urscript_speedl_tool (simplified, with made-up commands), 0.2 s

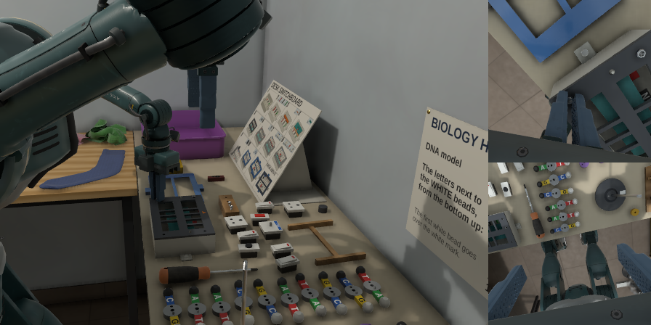R -58 173 681, 0 100 0, 24 0 -97, 110. L -198 498 1072, 0 100 -1, 81 -1 -59, 7. Base. Camera 562, 1 35 94, 100 -4 0

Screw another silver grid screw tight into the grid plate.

right: speedl(in_tool([0.000, 0.000, 0.000, 0.00, 0.00, 0.00]), a=5)
right: rq_move(0)
left: speedl(in_tool([0.000, 0.000, 0.000, 0.02, -0.01, 2.06]), a=5)
left: rq_move(255)
set_base([0.000, 0.000, 0.00])
